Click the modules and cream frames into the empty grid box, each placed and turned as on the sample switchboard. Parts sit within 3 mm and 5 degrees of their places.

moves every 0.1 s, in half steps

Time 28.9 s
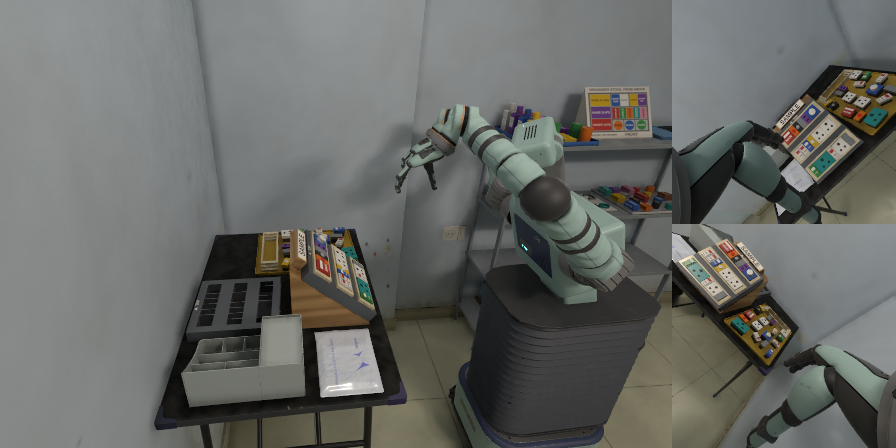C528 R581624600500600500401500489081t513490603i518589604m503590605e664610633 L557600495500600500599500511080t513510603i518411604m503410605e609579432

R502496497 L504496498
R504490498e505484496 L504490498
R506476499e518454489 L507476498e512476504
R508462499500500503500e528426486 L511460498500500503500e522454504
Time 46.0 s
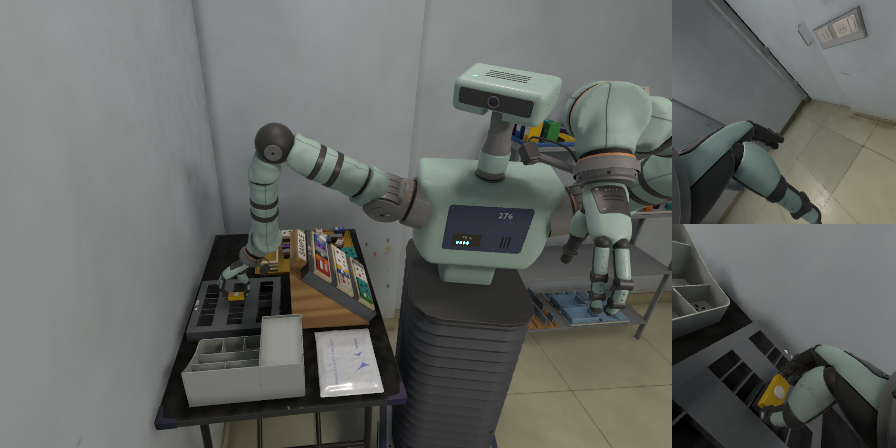C528 R432676477500600500401500490039t513512604i517564605m503564605e470562470 L577569349500600500513500599080t513510603i518411604m503410605e649544398

hold
hold
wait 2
R502502504
R501508506
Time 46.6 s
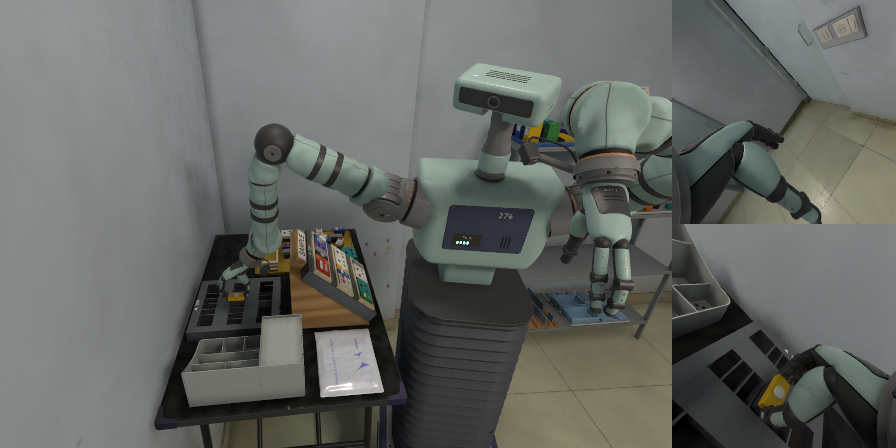C528 R432677477500600500401500490039t513512604i517564605m503564605e469563470 L577569349500600500513500599080t513510603i518411604m503410605e649544398

R499508504
R500506503
R504502501
R507500498
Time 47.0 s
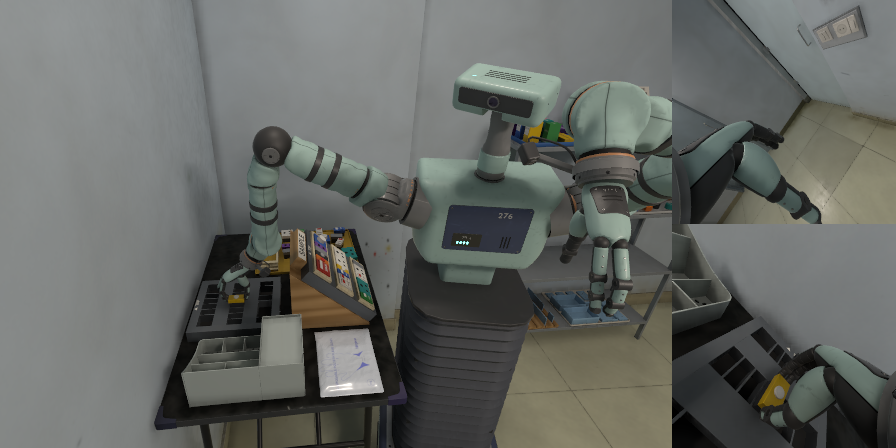C528 R432679477500600500401500490039t513512604i517564605m503564605e468564471 L577569349500600500513500599080t513510603i518411604m503410605e649544398

R502500501
R497500508
R498502506
R503504502
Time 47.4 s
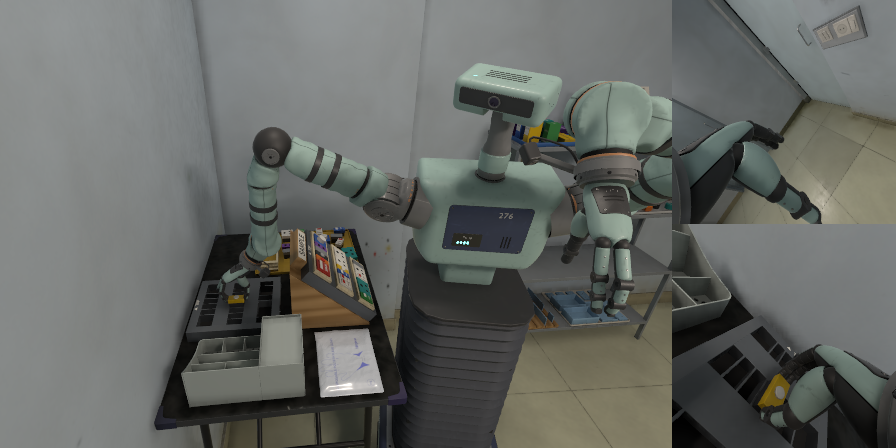C528 R431679478500600500401500490039t513512604i517564605m503564605e468565471 L578569349500600500513500599080t513510603i518411604m503410605e649544398

R504504501
hold
hold
hold
R502508501t503532491i500480495m501488497
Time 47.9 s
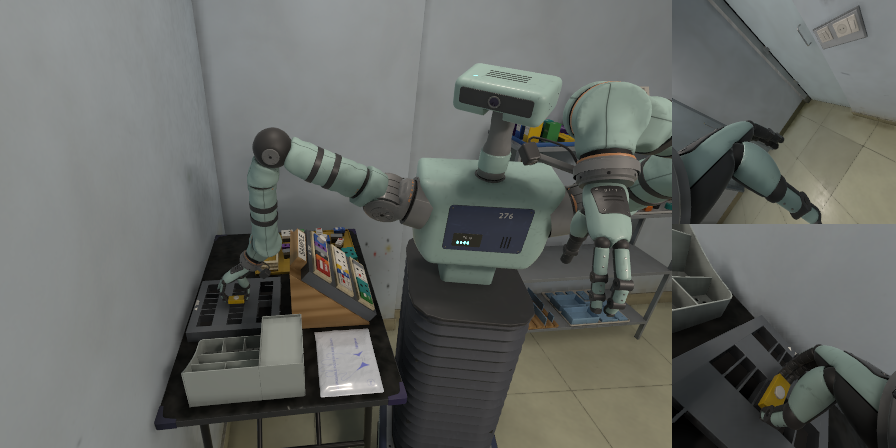C528 R432679478500600500401500489039t513512604i517564605m503564605e468565472 L577569349500600500513500599080t513510603i518411604m503410605e649544398

R502516501t503535489i500478494m501487496
R502518501t503536489i500477494m501485496
R503516502t503536488
R503520502
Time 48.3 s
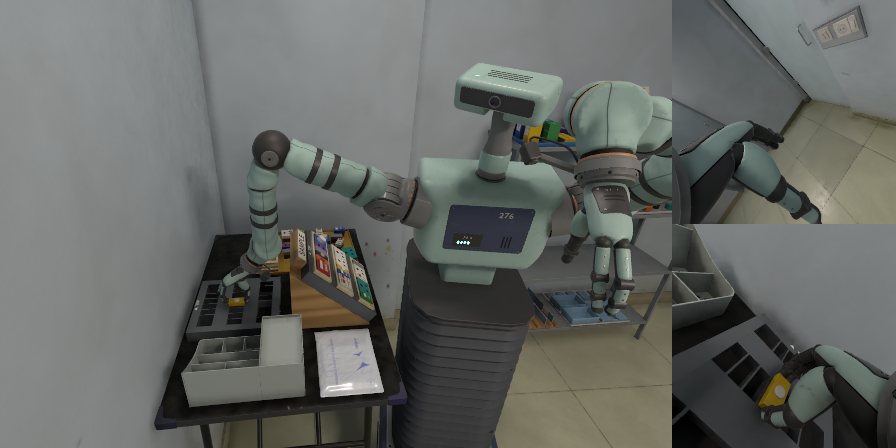C528 R432682478499600500401499490039t513512604i518563605m504564605e466567473 L578569349500600500513500599080t513510603i518411604m503410605e649544398

R500522503i499477493
R500522503
hold
R502506501
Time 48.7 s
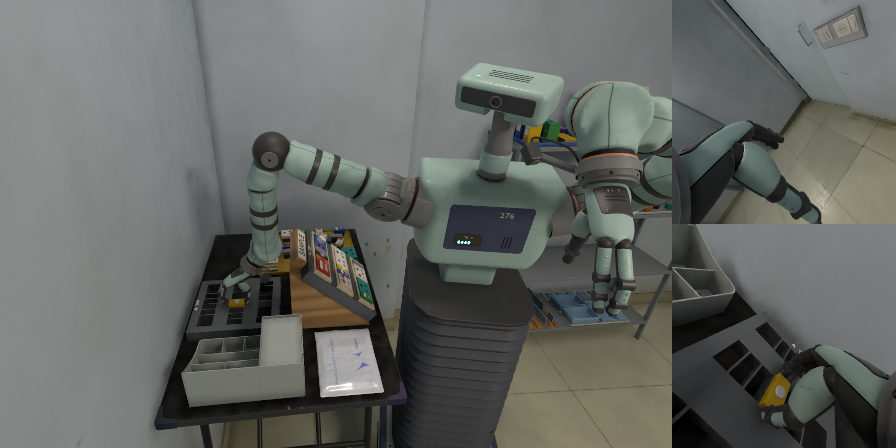C528 R432683478499600500401499490039t512512604i519563605m504564605e466569474 L578569349500600500513500599080t513510603i518411604m503410605e649544398

R503498502
R503498502
R503498502
hold
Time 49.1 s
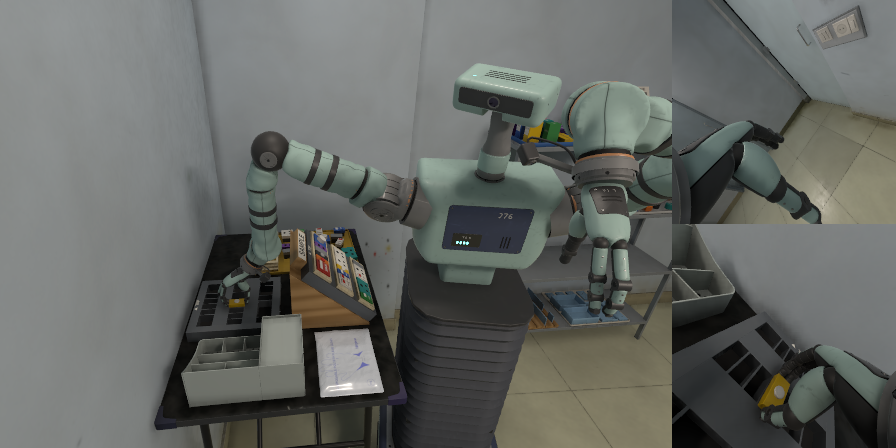C528 R432682478500600500401500490039t513512604i519563605m504564605e466568473 L577569349500600500513500599080t513510603i518411604m503410605e649544398

hold
Rt502528493i498482496m499489498
R502496501t501510499i499494499m500496499
Rt500499500i500501500m500501500
R503494502t500499500i501501500
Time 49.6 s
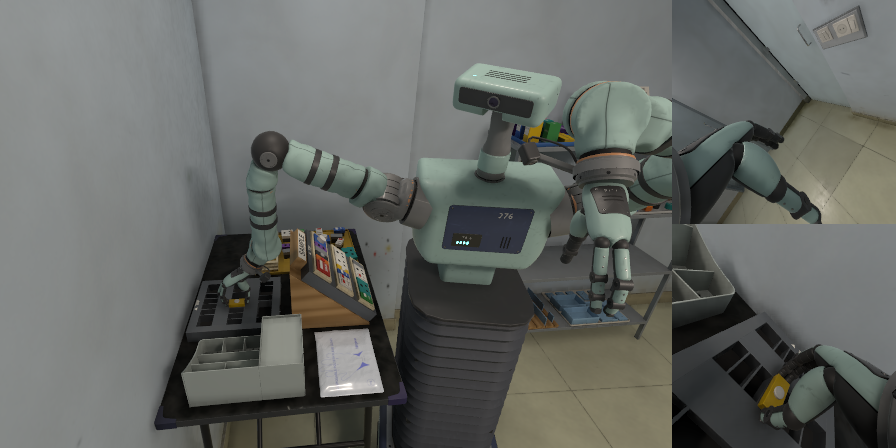C528 R432682478500600500401500490042t513510604i518565605m504565605e466568473 L577569349500600500513500599080t513510603i518411604m503410605e649544398

R503494502t500499500i501502500m500502500
R502492501t500498500i500502500m500502500
R502484501t500494500i500505500m500505500
R502474501t500493500i499508500m500508500
